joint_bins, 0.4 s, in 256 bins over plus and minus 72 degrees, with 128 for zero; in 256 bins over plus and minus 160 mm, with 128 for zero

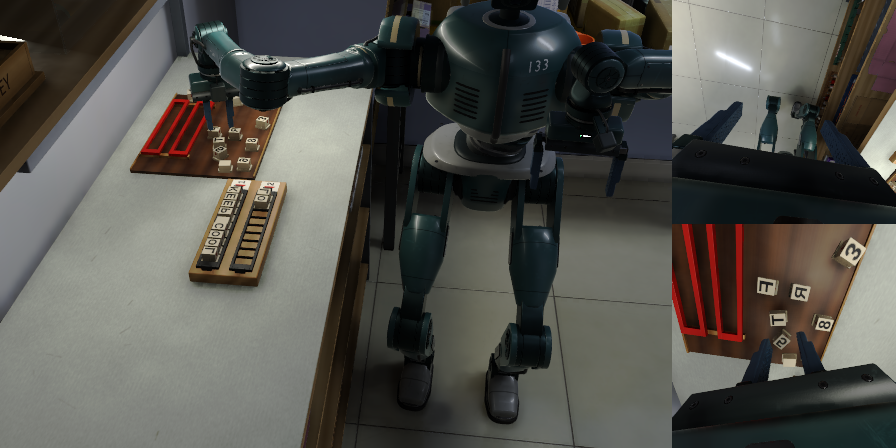R joints 102 36 86 110 82 84 8, 47 -612 907, 0 -1 -100, -44 90 -1, 36. L joints 122 35 -96 104 -61 97 -111, 398 121 1069, 0 0 -100, 0 -100 0, 110. Torso joints 318. Base. Camera 1467 -58 1790, -77 -16 -62, -19 98 -1

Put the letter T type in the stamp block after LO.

126 134 136 124 132 123 142 82 128 128 128 128 128 128 128 255 128 128 128 128
